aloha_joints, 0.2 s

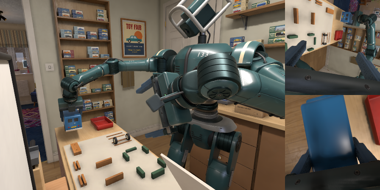R joints 91 47 -106 69 -105 89 125, 541 -446 100, -7 -42 -90, -98 19 -1, 78. L joints 61 46 -47 89 -61 74 25, 508 127 258, 1 -87 -49, -17 -49 86, 110. Torso joints 447. Base. Camera 773 432 390, -63 -75 -21, -76 64 -2
[1.068, 0.807, -0.820, 1.559, -1.068, 1.295, 0.428, 1.00, 1.588, 0.822, -1.856, 1.203, -1.839, 1.554, 2.177, 0.71, 0.447, 0.000, 0.000, 0.000]

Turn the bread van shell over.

[1.065, 0.810, -0.819, 1.562, -1.068, 1.293, 0.427, 1.00, 1.634, 0.901, -1.770, 1.379, -1.777, 1.517, 2.190, 0.62, 0.447, 0.000, 0.000, 0.000]
